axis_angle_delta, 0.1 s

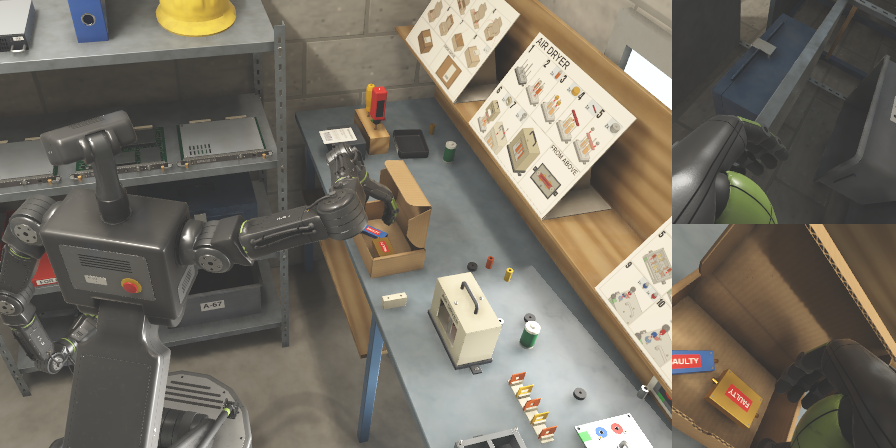R 347 -562 992, -22 -6 -97, 44 -90 -4, 43, tips 15 18 125, 21 76 126, 4 75 126, -12 75 122, -28 77 109. L 227 289 463, 73 6 -68, -61 50 -62, 65, tips 15 -7 124, 21 -87 125, 4 -87 125, -13 -87 122, -27 -89 109. Base. Camera -936 -611 2121, 74 9 -67, 16 -99 4

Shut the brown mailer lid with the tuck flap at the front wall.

right position: -0.9 2.4 4.3; rotation: 0.99 0.09 -0.09 5.3; gripper: 3.7; thumb: 0.0 0.3 0.0; index: 0.0 -0.3 0.0; middle: 0.0 -0.3 0.0; ring: 0.0 -0.2 0.0; little: 0.0 -0.2 0.0
left position: 0.0 0.0 0.0; gripper: 6.5; thumb: 0.0 0.0 0.0; index: 0.0 0.0 0.0; middle: 0.0 0.1 0.0; ring: 0.0 0.0 0.0; little: 0.0 0.0 0.0
